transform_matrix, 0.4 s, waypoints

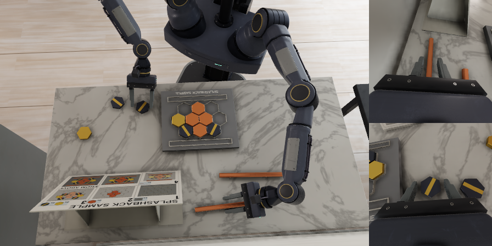R 500 -151 25, 68 25 -68, 34 -94 0, 66. L 731 309 54, 40 -67 -62, -86 -52 0, 33. Base. Camera 897 208 1091, -34 -15 -93, -41 91 1
right matrix: 0.642 0.345 0.685 0.500 0.236 -0.939 0.252 -0.151 0.729 0.000 -0.684 0.025; gripper: 0.066
left matrix: 0.321 -0.857 0.403 0.731 -0.530 -0.515 -0.674 0.309 0.785 0.003 -0.619 0.054; gripper: 0.033
base: 0.000 0.000 0.000

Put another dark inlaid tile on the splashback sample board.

right matrix: 0.641 0.343 0.687 0.500 0.235 -0.939 0.250 -0.151 0.731 0.001 -0.683 0.023; gripper: 0.043
left matrix: 0.321 -0.857 0.403 0.731 -0.530 -0.515 -0.673 0.309 0.785 0.002 -0.619 0.054
